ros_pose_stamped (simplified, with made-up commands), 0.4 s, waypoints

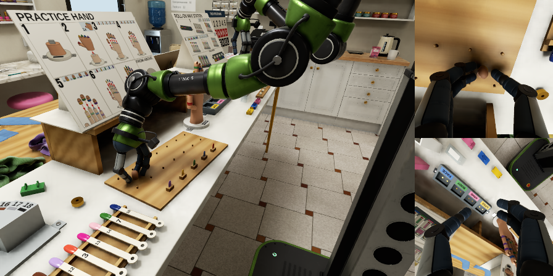R 493 -377 272, 0 0 -100, -75 66 0, 45, tips 0 -31 146, 12 31 147, -12 31 147. L 563 295 25, -1 0 -100, 7 100 0, 25, tips 0 21 145, 12 -21 147, -12 -20 146. Base. Camera 171 727 433, 34 -82 -46, -92 -40 4
right_pose: {position: {x: 0.4933, y: -0.3767, z: 0.2715}, orientation: {x: 0.415, y: -0.910, z: -0.001, w: 0.001}}
right_gripper: {position: 0.0451}
right_thumb: {thumb_x: 0.0000, thumb_y: -0.0314, thumb_z: 0.1455}
right_index: {index_x: 0.0115, index_y: 0.0308, index_z: 0.1468}
right_middle: {middle_x: -0.0115, middle_y: 0.0307, middle_z: 0.1468}
left_pose: {position: {x: 0.5628, y: 0.2951, z: 0.0249}, orientation: {x: -0.037, y: -0.999, z: 0.001, w: 0.003}}
left_gripper: {position: 0.0249}
left_thumb: {thumb_x: 0.0000, thumb_y: 0.0214, thumb_z: 0.1454}
left_index: {index_x: 0.0115, index_y: -0.0207, index_z: 0.1465}
left_middle: {middle_x: -0.0115, middle_y: -0.0205, middle_z: 0.1463}
base: {forward: 0.0000, left: 0.0000, turn_left: 0.000}

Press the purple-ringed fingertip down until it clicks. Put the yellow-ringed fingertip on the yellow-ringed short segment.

right_pose: {position: {x: 0.4932, y: -0.3767, z: 0.2714}, orientation: {x: 0.415, y: -0.910, z: -0.001, w: 0.001}}
right_gripper: {position: 0.0449}
right_thumb: {thumb_x: 0.0000, thumb_y: -0.0313, thumb_z: 0.1458}
right_index: {index_x: 0.0115, index_y: 0.0303, index_z: 0.1472}
right_middle: {middle_x: -0.0115, middle_y: 0.0303, middle_z: 0.1472}
left_pose: {position: {x: 0.5627, y: 0.2950, z: 0.0458}, orientation: {x: 0.007, y: -1.000, z: 0.001, w: -0.001}}
left_gripper: {position: 0.0250}
left_thumb: {thumb_x: 0.0000, thumb_y: 0.0211, thumb_z: 0.1455}
left_index: {index_x: 0.0115, index_y: -0.0211, index_z: 0.1465}
left_middle: {middle_x: -0.0115, middle_y: -0.0208, middle_z: 0.1463}
